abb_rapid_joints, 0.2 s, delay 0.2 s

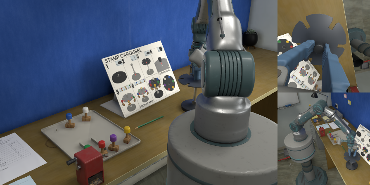R joints 39 49 89 0 43 -97, 504 -390 174, -1 1 -100, -84 54 1, 28. Torso joints 260. Base. Camera -465 636 755, 74 -52 -43, -58 -81 -1
MoveAbsJ [39.4,48.7,88.8,0.1,42.9,-97.1], vmax, fine, tool0;
g_MoveTo 27.9;
Set_torso [259.8];
Set_base [0.0,0.0,0.0];

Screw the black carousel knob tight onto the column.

MoveAbsJ [39.0,48.7,88.8,-0.3,42.7,-79.8], vmax, fine, tool0;
g_MoveTo 1.2;
Set_base [0.2,0.1,0.0];
